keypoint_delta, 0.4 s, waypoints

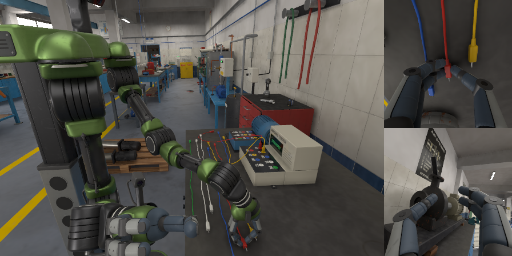R -35 191 171, 47 -58 -67, -88 -26 -40, 40, tips 0 -29 145, 12 28 147, -12 28 146. L 150 574 483, -2 100 -7, 100 2 -6, 7, tips 0 13 144, 12 -12 146, -12 -10 147. Base. Camera 1531, -1 35 94, 100 3 0

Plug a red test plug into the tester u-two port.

R501500500503502501495499497t500500500i500500500m500500500 L501501500492500501506500500t500481490i500515493m500517492 B500501500
